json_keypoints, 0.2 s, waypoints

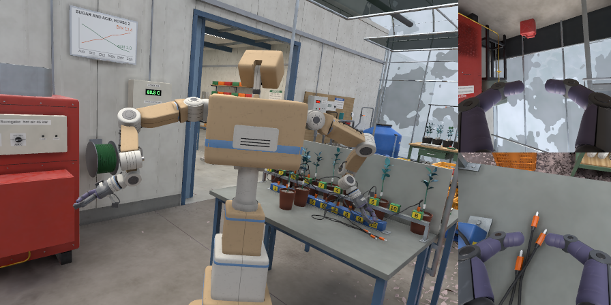R -10 -653 74, -49 -51 -71, -72 69 0, 24, tips 0 -21 130, 0 20 131. L -276 680 169, -18 84 -51, -98 -21 0, 25, tips 0 21 130, 0 -20 131. Base. Camera -1376 177 625, 98 -6 -18, -4 -100 9
{"right": {"points": [49.0, -591.5, 158.8, 6.4, -668.0, 73.8, -25.6, -637.3, 73.7], "thumb": [0.0, -20.8, 129.7], "index": [0.0, 20.1, 130.9]}, "left": {"points": [-254.0, 578.5, 230.1, -297.9, 674.9, 169.5, -254.2, 684.4, 169.4], "thumb": [0.0, 21.0, 130.4], "index": [0.0, -20.4, 130.6]}, "base": [0.0, 0.0, 0.000]}

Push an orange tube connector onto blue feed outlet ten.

{"right": {"points": [57.8, -590.2, 147.0, 8.1, -665.9, 65.1, -22.0, -632.8, 65.1], "index": [0.0, 20.2, 130.9]}, "left": {"points": [-254.4, 578.6, 230.0, -298.3, 675.1, 169.4, -254.6, 684.5, 169.2], "thumb": [0.0, 21.1, 130.6], "index": [0.0, -21.1, 130.5]}}
